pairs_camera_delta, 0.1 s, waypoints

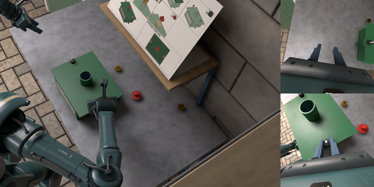R -162 32 1232, -21 -9 97, 96 -19 19, 21. L -461 -296 1363, 42 25 87, 49 75 -44, 40. Base. Camera 1173, 6 -53 -84

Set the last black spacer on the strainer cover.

R: position x=+0 y=+0 z=+0 rotation rx=+0.0 ry=+0.3 rz=+0.4 grip=+30 | L: position x=-1 y=+0 z=+0 rotation rx=+0.0 ry=-0.2 rz=-0.3 | base forward=+0 left=+0 turn_left=+0.0
